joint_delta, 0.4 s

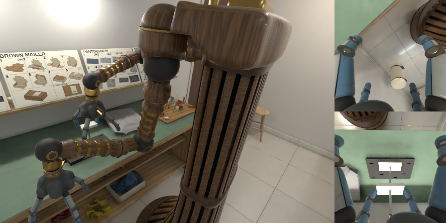R joints -4 80 -101 95 72 -82 65, 521 231 199, 12 -1 -99, 80 59 9, 194, tips 0 -141 158, 140 0 161, 2 73 179, -73 -2 179. L joints -46 21 114 123 -21 -113 12, 306 550 67, 0 0 -100, 0 -100 0, 195, tips 0 110 179, 110 0 179, 0 -110 179, -110 0 179. Torso joints 471. Base. Camera -283 774 791, 47 -76 -45, -82 -56 10

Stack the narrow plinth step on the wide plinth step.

R489451459455452548493485t500499499i500500500m497495500r505503500 L501499499501500498500500 T499 B500500500
